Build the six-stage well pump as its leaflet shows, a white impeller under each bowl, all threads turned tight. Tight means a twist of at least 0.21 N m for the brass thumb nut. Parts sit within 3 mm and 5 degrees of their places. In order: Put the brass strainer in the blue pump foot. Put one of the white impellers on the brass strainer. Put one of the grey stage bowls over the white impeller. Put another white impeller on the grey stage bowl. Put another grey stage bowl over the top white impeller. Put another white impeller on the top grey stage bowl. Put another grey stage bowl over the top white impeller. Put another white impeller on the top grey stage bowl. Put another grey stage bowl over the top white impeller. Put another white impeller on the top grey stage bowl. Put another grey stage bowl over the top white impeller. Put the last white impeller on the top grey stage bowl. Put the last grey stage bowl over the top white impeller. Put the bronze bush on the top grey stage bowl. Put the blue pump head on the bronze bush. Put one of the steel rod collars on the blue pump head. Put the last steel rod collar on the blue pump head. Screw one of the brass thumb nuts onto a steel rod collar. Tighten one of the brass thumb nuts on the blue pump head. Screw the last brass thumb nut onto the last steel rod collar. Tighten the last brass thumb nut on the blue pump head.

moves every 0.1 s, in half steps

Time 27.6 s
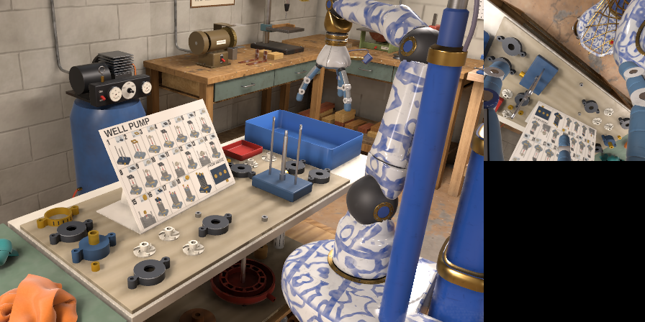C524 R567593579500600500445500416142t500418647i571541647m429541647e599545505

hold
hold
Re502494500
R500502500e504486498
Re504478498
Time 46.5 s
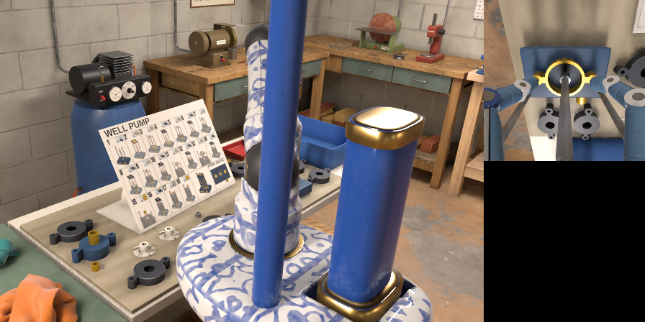C524 R542651611500600500468500595074t500455646i539522646m461523646e518552542

hold
R500498500
R500482500
R500460500t500503500i497499500m502498500
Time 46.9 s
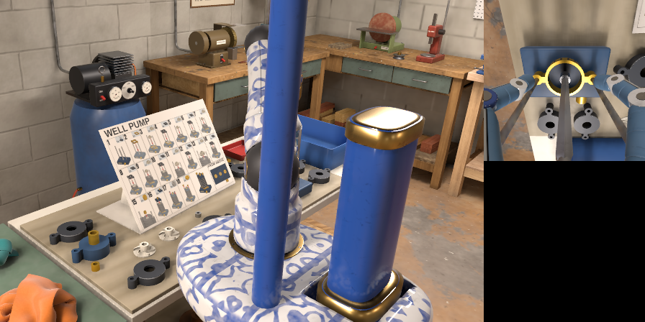C524 R542649611500600500468500595084t500450646i543525646m457525646e518552542

R500428498t500509500i492496500m507496500
R500404500t500512500i490494500m510494500
R500384500t500512500i490494500m510494500
R500378500t500511500i490494500m510494500
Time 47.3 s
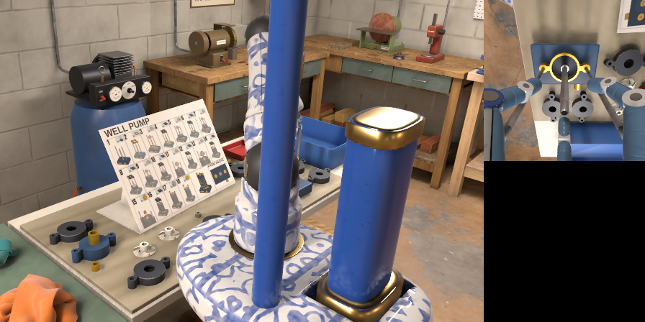C524 R542631611500600500468500595064t500461646i534520646m465520646e518545536

R498388498t500511500i490494500m510494500
R495412494t500511500i490494500m510494500
R482452480t500502500i496498499m504498499
R465488467t500511496i486492494m515492494
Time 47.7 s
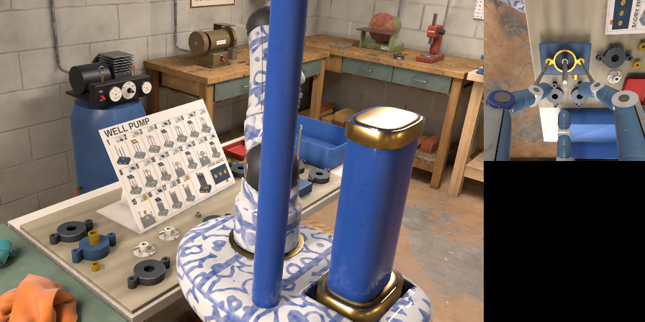C524 R541613609500600500468500595040t500473646i524514646m475514646e518539531

R442520449t500503500i497498500m503498500
R429540434500498500500t500507498i492495498m508496498
R420552423t500513495i485491493m515491493
R416556421500498502500t500499501i500500501m500500501
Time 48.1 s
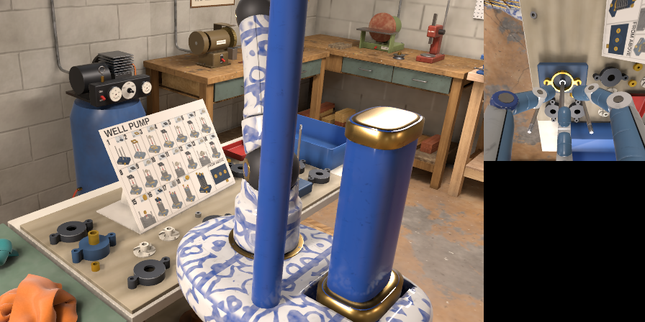C524 R527620596501600501467499594020t500481644i515508643m485509643e512531520

R414558421498498502500t500495503i507504503m494503503
R414556421498496500500
R414556421
R414556421
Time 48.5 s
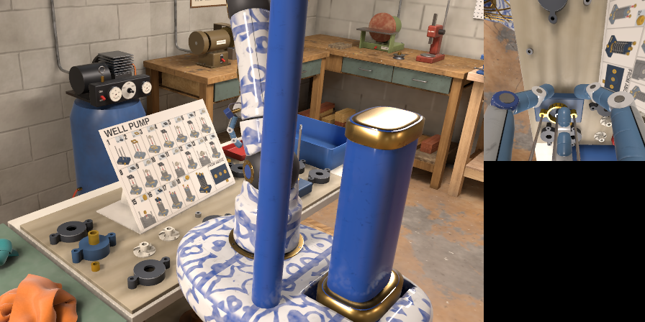C524 R509632579500600501465500594031t500476647i521512646m480511646e507526510

R416556421498498502500e468492469
R414556421e466496475
R414556421500498500500
R416556421500498500500
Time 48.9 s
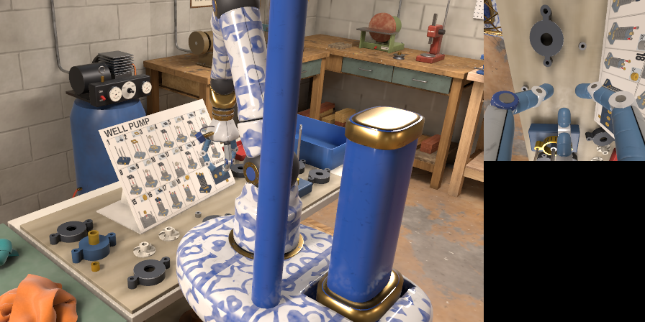C524 R492644563500600500464500593033t500476647i521512646m479512646e500525505

R414556421500496502500
R414556421
R414558421
R418556423500498500500
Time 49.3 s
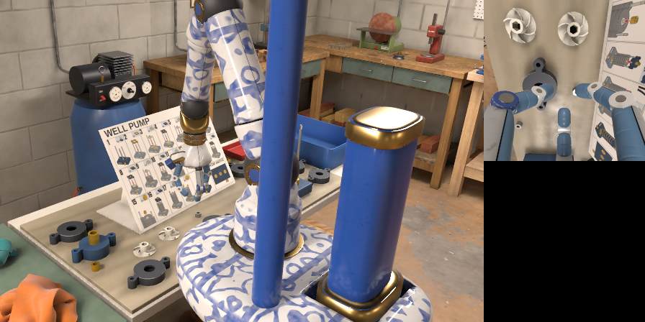C524 R476655548500600500462500593033t500476647i521512646m479512646e491527502

R426554430
R441548443500498502500
R463544465
R485536485
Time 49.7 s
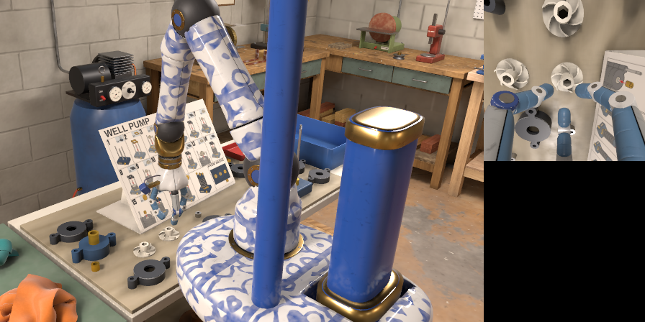C524 R462667534501600501461500592033t500476647i521512646m479512646e480532501

R496522498
R500508500
R500502500
hold
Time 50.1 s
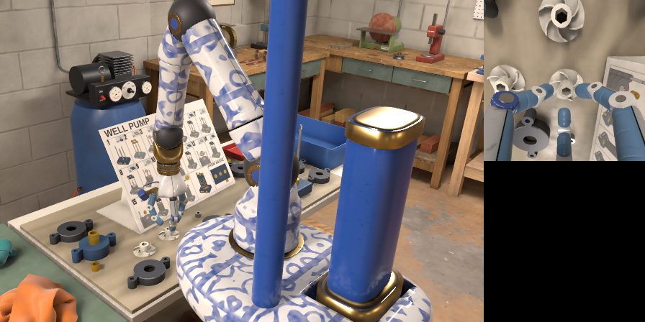C524 R461670533500600500461500592033t500476647i521512646m479512646e479534503

hold
hold
R498508502
R494518501
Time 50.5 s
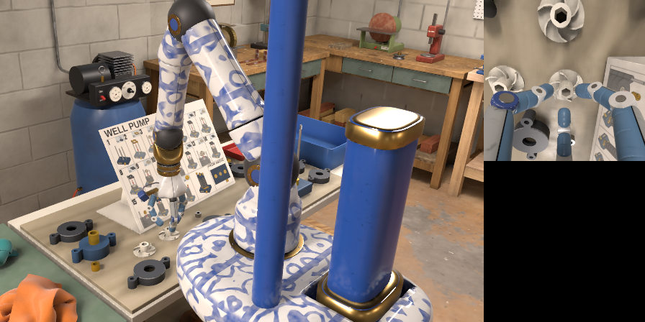C524 R461671534500600500461500592033t500476647i521512646m479512646e479534504

R494520501
R498516502t500503500i499499501m502499501
R500512500t500505500i497498501m504498501
R500508500t500505500i496498500m504498500
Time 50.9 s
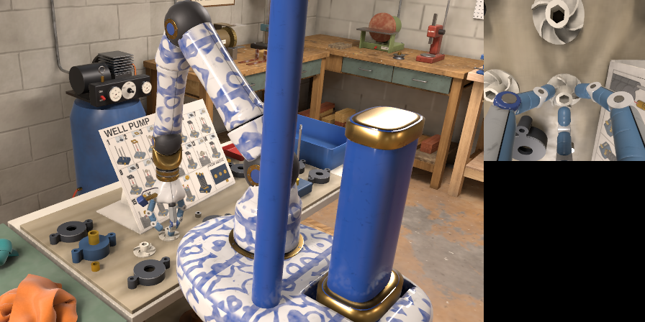C524 R460675534500600500461500592028t500479647i520511647m481511647e477537506

R500504500t500505500i495497500m505497500
Rt500504500i495497500m504498500
Rt500501499i499499499m502499499
Rt500503498i497498498m504497497
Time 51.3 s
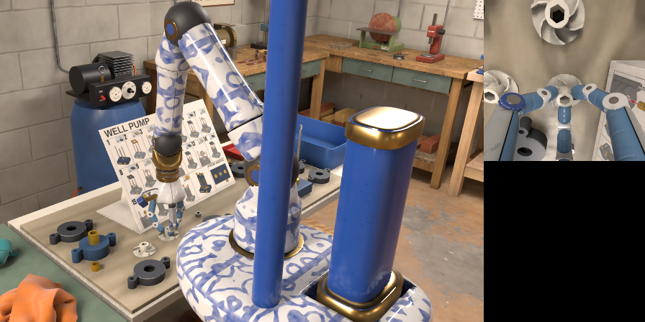C524 R460675534500600500461500592022t500482647i517509647m484510647e476537506

R500496500
R500482500t500504499i495498498m505497498
R502462502
R513438511498506500500
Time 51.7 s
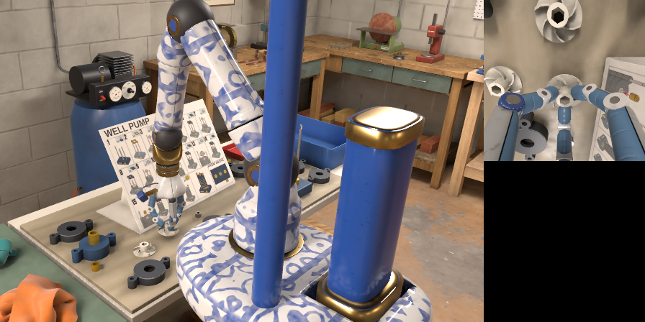C524 R461670534500600500462500592020t500483646i516509646m484509646e478535504

R526422524498512500500i496498499
R551422542500524500500
R569426560500534498500
R580430571500538498500
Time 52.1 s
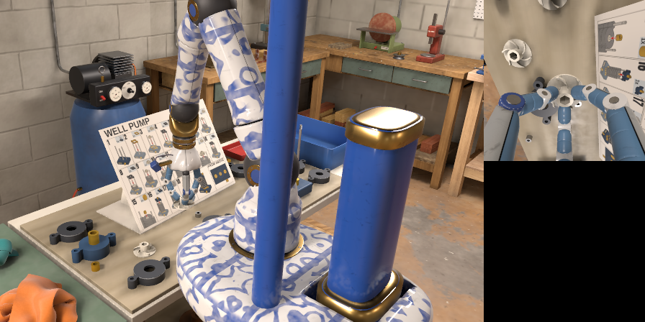C524 R472653544499600500480500598020t500483646i516509647m484509647e489527499

R582430573500538498500
R584430573500538498500
R584428573500540498500
R584428573498540498500
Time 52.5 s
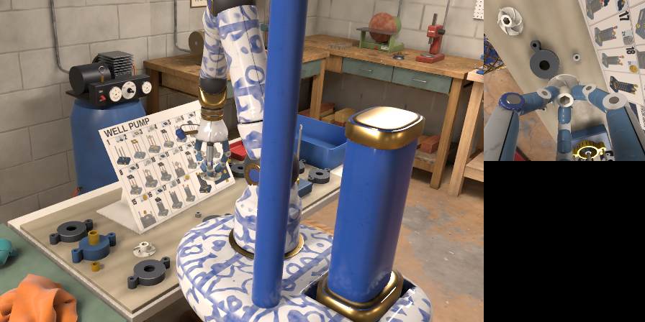C524 R489639559499600500507500600020t500483646i516509647m484509647e499523498

R584430573500540498500
R582430575500540498500
R584430575500538498500
R584434575500538500500
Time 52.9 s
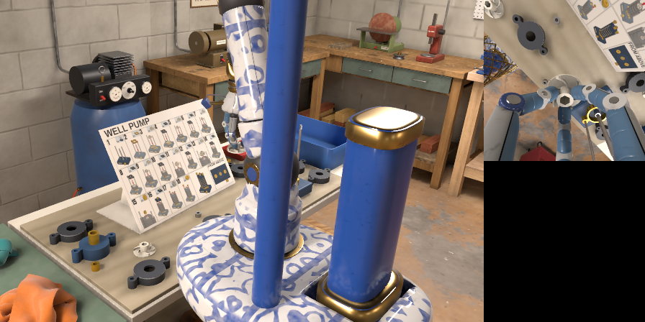C524 R504626573500600500531500595020t500483646i516509647m484509647e503523502

R586438575500536500500
R588448578500534498500
R592458582500530498500
R595470586500526498500e511546581
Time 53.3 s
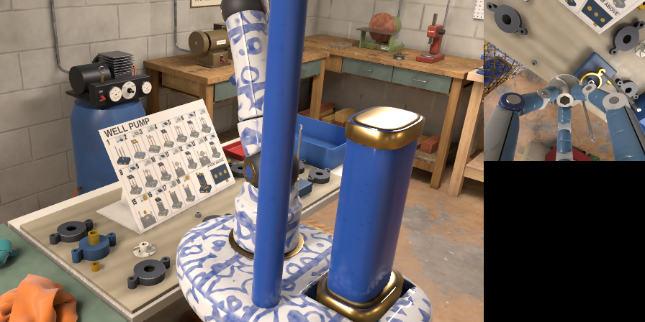C524 R524613591500600499555501583020t500483646i516509647m484509647e505528513

R595482586502522498500e521554586
R590492580502516500500e533556583
R578498571502512500500
R560502553502508500500
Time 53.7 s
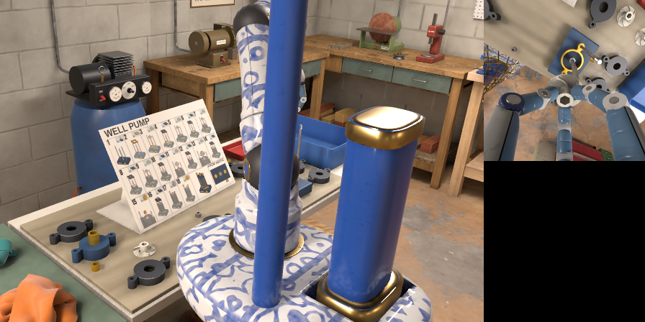C524 R542611607500600499565501576020t500483646i516509647m484509647e511539531

R539504535502506498500m504496498
R519502518
R505500506
hold
R500500500
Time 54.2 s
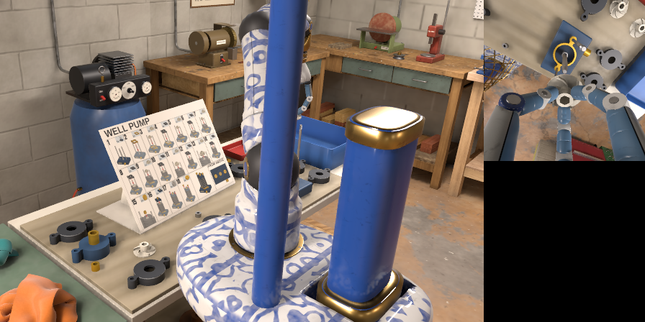C524 R546612610500600500566500575020t500483647i516509647m484509647e515544535

hold
hold
R494518501
R486536503500502500500
R482550504
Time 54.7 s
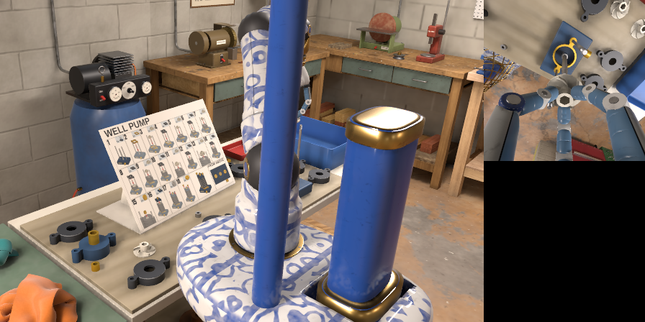C524 R545615610500600500566500575020t500483647i516509646m484509647e514544536

R484554503500502500500
R490548501
R496540500
R500522500
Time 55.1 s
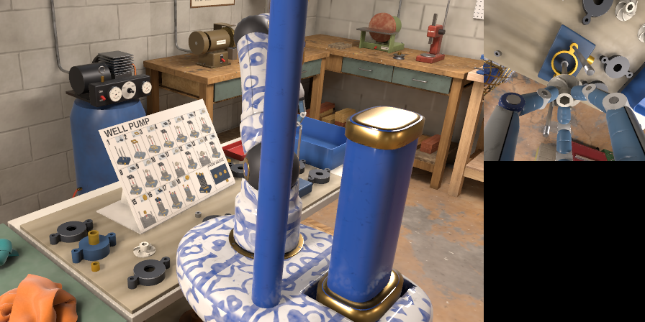C524 R542625611500600500567500574020t500483647i516509646m484509647e512547537

hold
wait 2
R500500500
hold
R500504500
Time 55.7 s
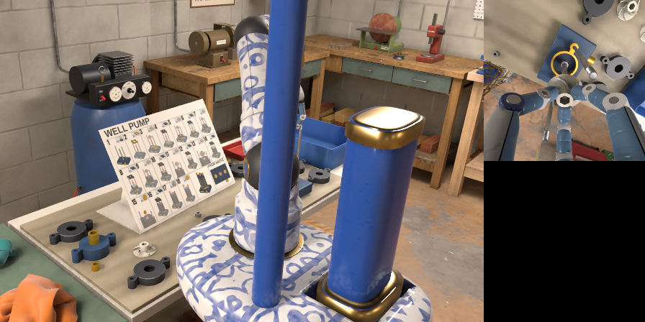C524 R542627611500600500567500574020t500483647i516509646m484509647e512547537

R500508500
R500510500
R500510500
R500512500
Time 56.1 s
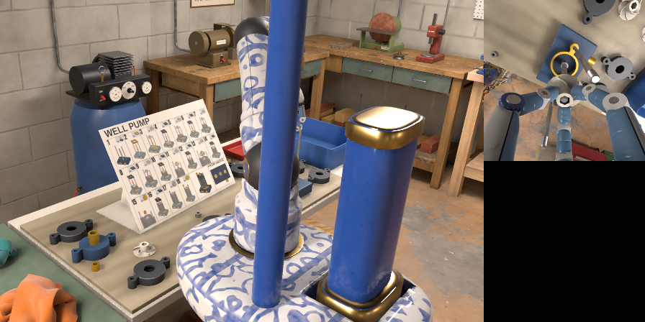C524 R542629611500600500567500574020t500483647i516509646m484509647e512547538

R500510500
R500506500
hold
hold
hold
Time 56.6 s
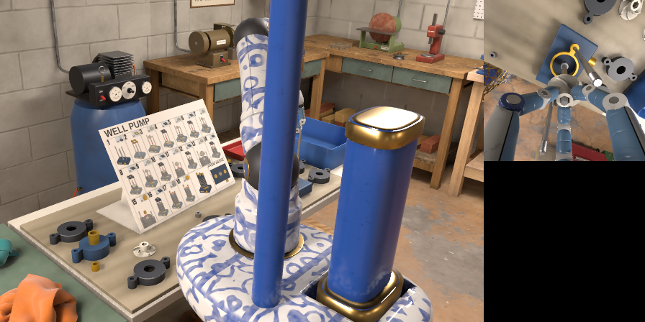C524 R542630611500600500567500574020t500482647i516509646m484509647e512548538

R500516500
R500534500
R500556500
R500570500
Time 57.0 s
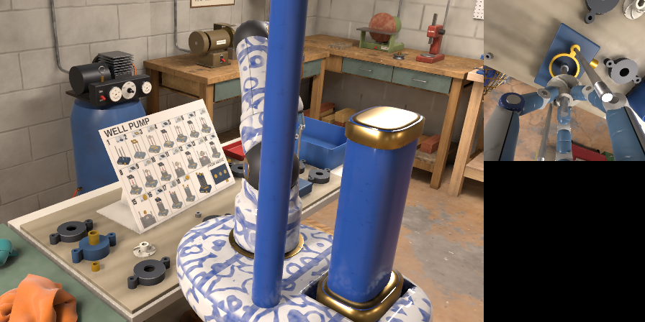C524 R542637611500600500567500574020t500482647i516509646m484508647e511550540

R500572500
R498564500t500504498m505498498
R498546500
R500530500t500503499i498499499m504498499
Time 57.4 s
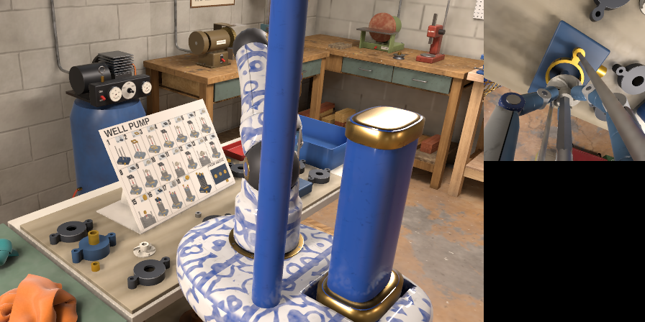C524 R542650611500600499567500574020t500483646i516509646m484509647e511555543

R500514500t500501500i499499500m501499500
Rt500499500i501500500m499500500
R500498500t500498500i501501500
R500494500t500498500i502501500m498501500
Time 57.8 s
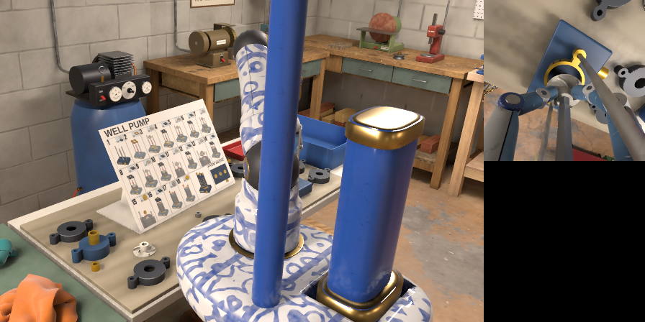C524 R542652611500600500567500574022t500482647i517509647m483509647e511555543

R500494500t500497500i502501500m498501500
Rt500495500i505503500m495503500
Rt500495500i504502500m496502500
hold
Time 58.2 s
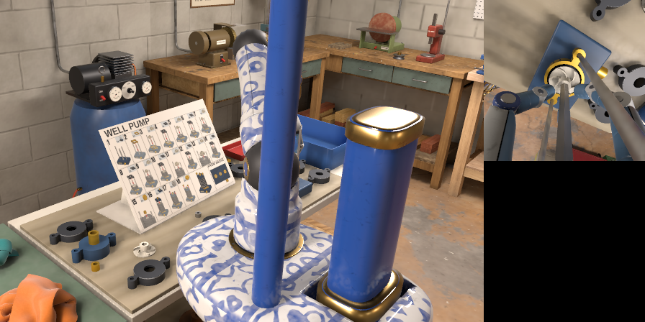C524 R542651611500600500567500574031t500476647i520512647m479511647e511555543

R500496500m499501500
R500480500
R500458500t500498500i502501500m498502500
R500426500t500492500i507504500m494504500
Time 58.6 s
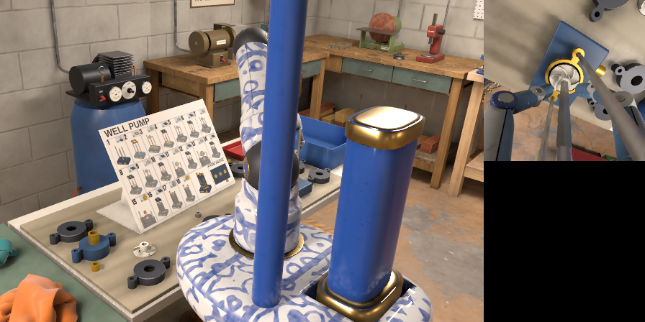C524 R542648611500600500567500574034t500475647i522512647m478512647e511553542

R500400500t500487500i511507500m489507500e498468476
R500380500t500484500i515509500m486509500e500466474
R500376498t500482500i516509500m484509500e506468474
R499386494t500485500i514508500m486508500e508470477
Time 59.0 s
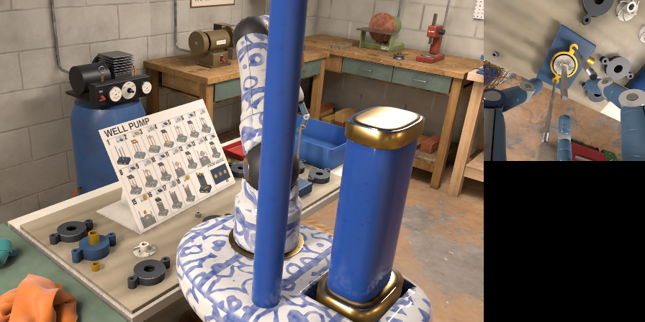C524 R542624611500600500567499574067t500458647i536521647m465521647e512546537

R491406487500496502500e502472476
R475442466498490502500m495503499e487462461
R457476440498482500500
R439498417498474500500
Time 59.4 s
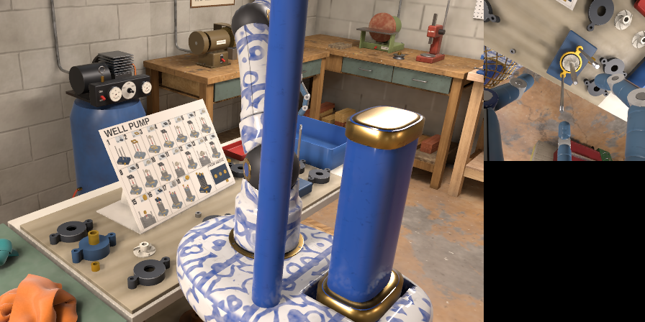C524 R537611604500600500562500579087t500448647i545526647m456526647e509537528

R428508402500470500500
R423512393498468500500
R423512391498466500500
R421514391498466500500
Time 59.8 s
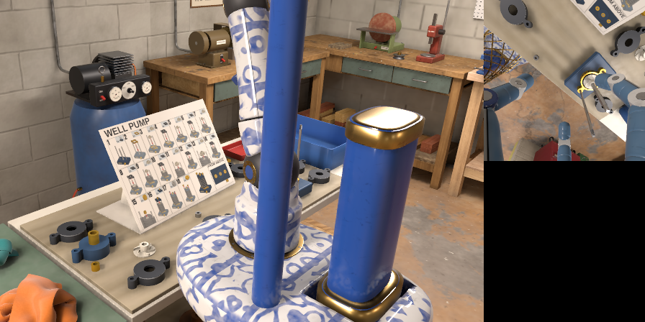C524 R522613583500600501542499591087t500448647i545526647m455526646e507524506

R421514391498468500500
R421514389496466500500
R423512391496466502500
R420512395498466502500
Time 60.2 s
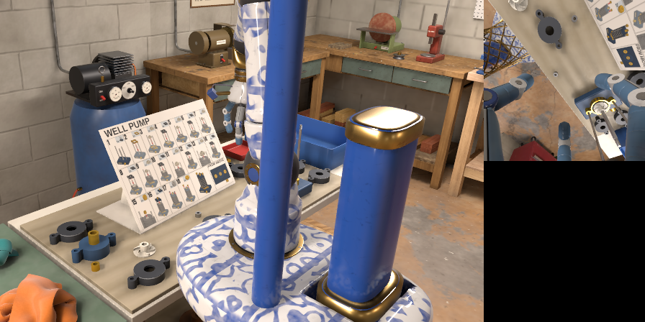C524 R508615563500600501522499597088t500448647i545526647m455526646e514517487

R416512399498466500500
R406514406498466500500
R394514419498464500500
R385514438498464502500
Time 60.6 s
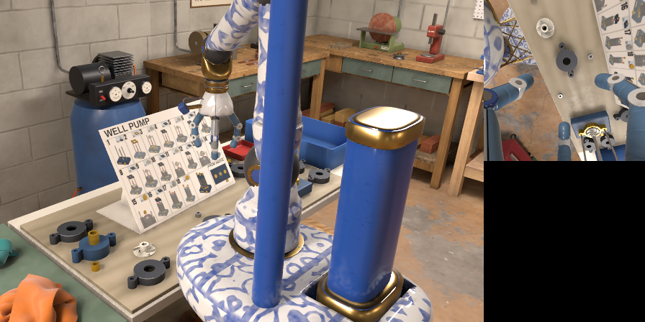C524 R487618541501600501495499600088t500448647i545526647m455526646e521515478

R375514453498464502500
R368514473498466502500
R365514485498466502500
R364514491498466502500
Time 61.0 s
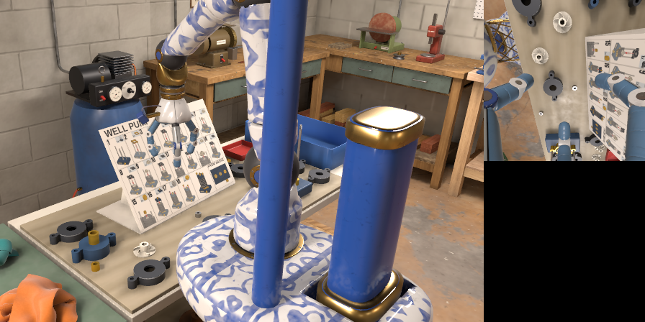C524 R461621534501600500471500596088t500448647i545526647m455526646e508517482

R366514493500466502500
R364514493500468502500
R364514493500468502500
R364514493500466502500
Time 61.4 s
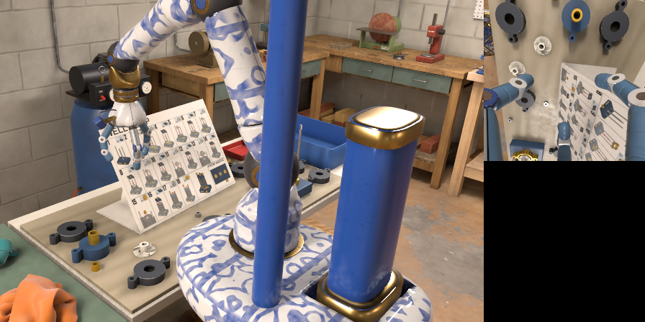C524 R437623532501600500452501588088t500448647i545526647m455526646e490523487

R364516493500466504500
R366524493500468504500
R374536494500470504500
R394566495500474502500
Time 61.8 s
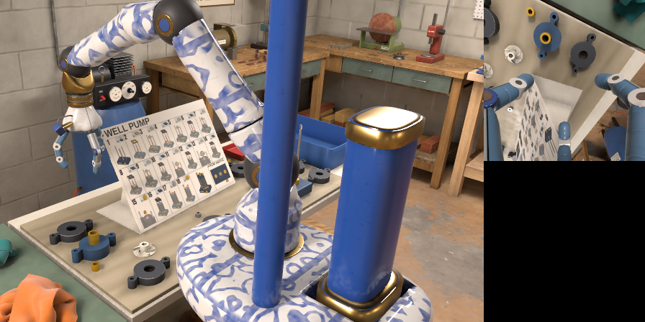C524 R407628530501600500431501572088t500448647i545526647m455526646e471535492

R422596498502480502500
R456620498e441564511
R482628499500496504500e455556510
R496624500
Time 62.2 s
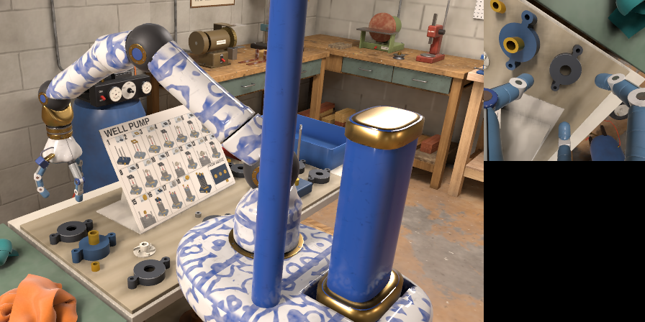C524 R396650529501600500424501565088t500448647i545526647m455526646e458549495

R500612502
R500584502
R500556500
R500528500
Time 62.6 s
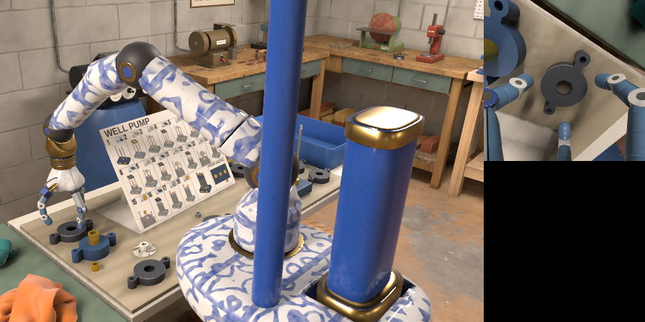C524 R396667530501600500424501565088t500448647i545526647m455526646e453558498

hold
hold
hold
R500512500
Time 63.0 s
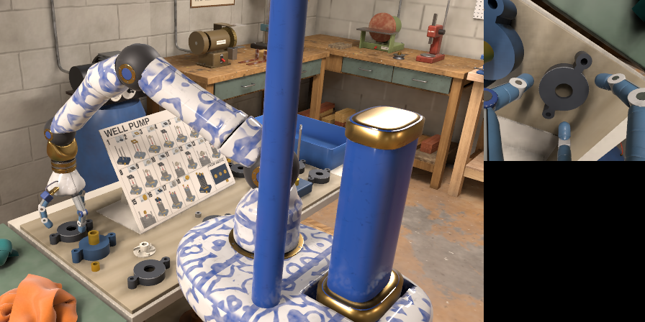C524 R396670530500600500424500565088t500448647i545526647m455526646e453558498

R502522500
R502522500500502500500
R500516500t500503500i498499500m503498500
R498512500t500508500i493496500m507496500
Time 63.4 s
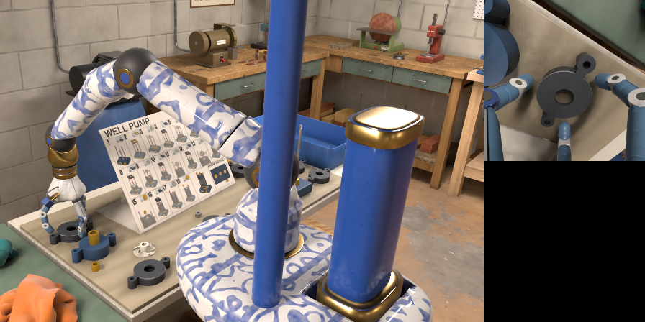C524 R396674530500600500425500566086t500449647i544525647m456525646e452560499

R500510498t500512500i490494500m511494501
R500506498t500512500i490494500m510494501
Rt500502499i497498499m503498499
Rt500506498i492496498m509494497
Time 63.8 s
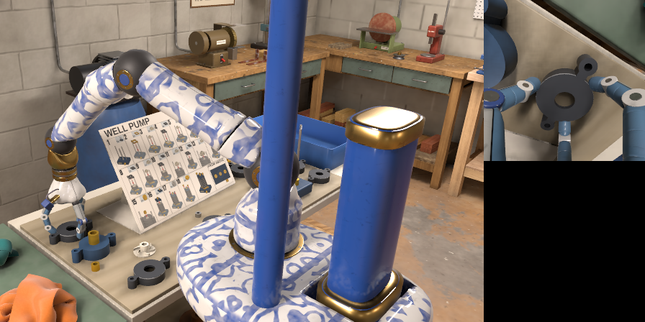C524 R396675529500600500425500566070t500458647i537521647m463522647e451561499

Rt500511497i486492496m516490495
R502496500t500514497i484491496m517490496
R502480500
R500458502
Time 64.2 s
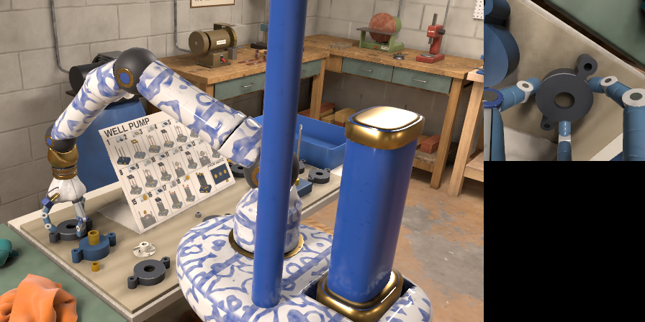C524 R396673529500600500425500566068t500458646i536521646m464521646e452560499

R500424500m516490496
R500396500
R502376500
R508372501500502500500
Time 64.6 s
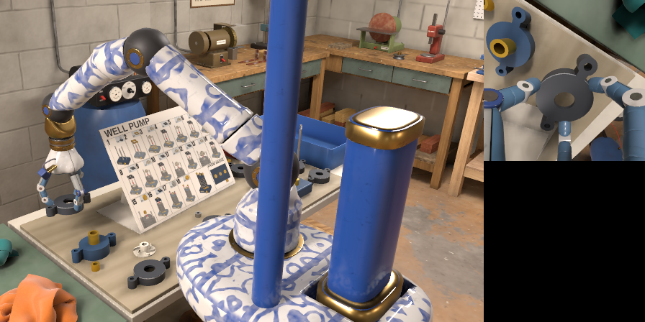C524 R396651529499600500425500566068t500458646i536521646m464521646e458550496

R534376503500510498500
R564390505500518498500
R596420508500528498500
R620448508500534500500
